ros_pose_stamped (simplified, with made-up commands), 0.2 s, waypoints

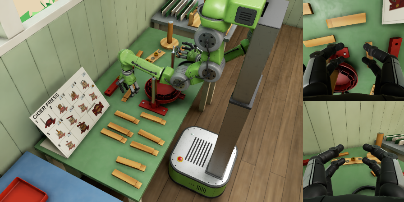R 363 -250 198, 94 -34 -1, -34 -94 1, 42, tips 18 -29 146, 18 29 146, -18 29 146, -18 -29 146. L 483 224 149, 0 0 -100, 98 -18 0, 43, tips 18 29 147, 18 -29 147, -18 -30 146, -18 29 147. Base. Camera -126 1119 1228, 31 -61 -73, -89 -46 0
right_pose: {position: {x: 0.3634, y: -0.2505, z: 0.1976}, orientation: {x: 0.701, y: -0.117, z: 0.692, w: 0.126}}
right_gripper: {position: 0.0423}
right_thumb: {thumb_x: 0.0184, thumb_y: -0.0292, thumb_z: 0.1463}
right_index: {index_x: 0.0184, index_y: 0.0291, index_z: 0.1464}
right_middle: {middle_x: -0.0184, middle_y: 0.0294, middle_z: 0.1464}
right_ring: {ring_x: -0.0184, ring_y: -0.0287, ring_z: 0.1460}
left_pose: {position: {x: 0.4826, y: 0.2236, z: 0.1489}, orientation: {x: -0.767, y: -0.642, z: -0.002, w: 0.001}}
left_gripper: {position: 0.0425}
left_thumb: {thumb_x: 0.0184, thumb_y: 0.0294, thumb_z: 0.1466}
left_index: {index_x: 0.0184, index_y: -0.0291, index_z: 0.1468}
left_middle: {middle_x: -0.0184, middle_y: -0.0296, middle_z: 0.1464}
left_ring: {ring_x: -0.0184, ring_y: 0.0295, ring_z: 0.1468}
base: {forward: 0.0000, left: 0.0000, turn_left: 0.000}

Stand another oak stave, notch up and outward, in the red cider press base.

right_pose: {position: {x: 0.3634, y: -0.2508, z: 0.1975}, orientation: {x: 0.701, y: -0.118, z: 0.692, w: 0.126}}
right_gripper: {position: 0.0421}
right_thumb: {thumb_x: 0.0184, thumb_y: -0.0289, thumb_z: 0.1463}
right_index: {index_x: 0.0184, index_y: 0.0292, index_z: 0.1463}
right_middle: {middle_x: -0.0184, middle_y: 0.0290, middle_z: 0.1463}
right_ring: {ring_x: -0.0184, ring_y: -0.0282, ring_z: 0.1460}
left_pose: {position: {x: 0.4807, y: 0.2548, z: 0.1354}, orientation: {x: -0.620, y: -0.785, z: -0.006, w: 0.001}}
left_gripper: {position: 0.0424}
left_thumb: {thumb_x: 0.0184, thumb_y: 0.0295, thumb_z: 0.1466}
left_index: {index_x: 0.0184, index_y: -0.0292, index_z: 0.1468}
left_middle: {middle_x: -0.0184, middle_y: -0.0297, middle_z: 0.1463}
left_ring: {ring_x: -0.0184, ring_y: 0.0296, ring_z: 0.1467}
